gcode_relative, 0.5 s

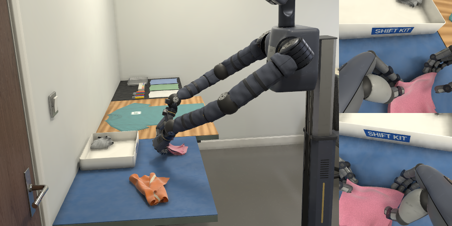R 612 -218 45, -26 53 -80, 93 -9 -36, 37, tips 15 21 124, 21 72 125, 4 73 125, -12 73 121, -27 75 109. L 621 -117 49, -29 -74 -61, -93 8 35, 0, tips 15 -35 126, 20 -51 126, 4 -49 127, -12 -47 121, -27 -49 109. Base. Camera 556 1844 748, 2 -97 -26, -100 0 -6

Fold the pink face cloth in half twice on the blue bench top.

T1 G91 G1 X-2.1 Y-22.5 Z38.3 A5.5 B-7.7 C0.8 S36.4
T2 G91 G1 X-17.7 Y10.8 Z66.2 A-0.7 B-9.9 C1.5 S0.0
